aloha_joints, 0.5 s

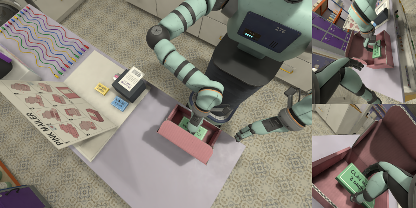R joints 88 38 -73 101 78 -96 110, 549 -16 922, -1 0 -100, 100 6 -1, 53, tips 14 4 105, 18 70 106, 4 70 106. L joints 82 72 -51 128 99 -89 59, 470 152 1034, 12 16 -98, -76 65 1, 81, tips 13 11 103, 18 -89 104, 3 -90 105. Torso joints 211. Base. Camera 698 -23 1591, -21 -26 -94, -61 79 -9
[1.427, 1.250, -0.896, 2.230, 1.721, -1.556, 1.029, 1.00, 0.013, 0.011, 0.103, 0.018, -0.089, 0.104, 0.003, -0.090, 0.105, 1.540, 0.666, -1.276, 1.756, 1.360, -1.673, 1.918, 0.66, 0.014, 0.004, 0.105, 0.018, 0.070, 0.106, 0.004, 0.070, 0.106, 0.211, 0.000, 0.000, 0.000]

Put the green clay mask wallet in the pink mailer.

[1.426, 1.250, -0.896, 2.230, 1.721, -1.554, 1.028, 1.00, 0.013, 0.010, 0.103, 0.018, -0.090, 0.104, 0.003, -0.089, 0.106, 1.442, 0.624, -1.312, 1.707, 1.202, -1.585, 1.899, 0.48, 0.014, 0.013, 0.105, 0.018, 0.064, 0.105, 0.004, 0.067, 0.105, 0.211, 0.000, 0.000, 0.001]
